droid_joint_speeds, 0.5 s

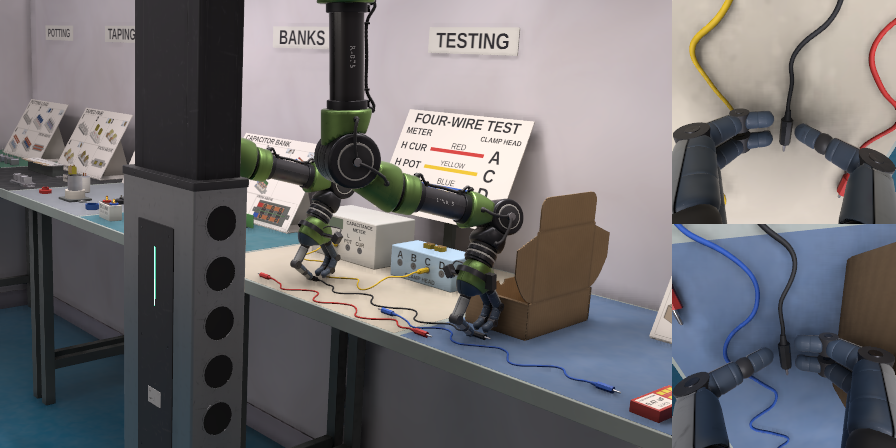R joints 24 -5 82 -14 -108 -23, 333 -360 8, 10 -2 -99, 99 -2 10, 20, tips 0 -19 130, 12 18 130, -12 18 131. L joints -15 -4 81 9 -111 14, 345 135 7, 6 0 -100, -100 2 -6, 20, tips 0 19 130, 12 -18 130, -12 -18 131. Torso joints 838. Base. Camera -957 -1302 528, 68 71 -19, 73 -68 5

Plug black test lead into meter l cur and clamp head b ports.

[0.00, 0.02, -0.06, 0.00, 0.04, 0.01, 0.84, 0.000, 0.000, 0.000, 0.000, 0.000, 0.000, 0.000, 0.000, 0.000, 0.00, 0.02, -0.06, 0.00, 0.04, 0.00, 0.84, 0.000, 0.000, 0.002, 0.000, 0.000, 0.000, 0.000, 0.000, 0.000, -0.001, 0.000, 0.000, 0.000]
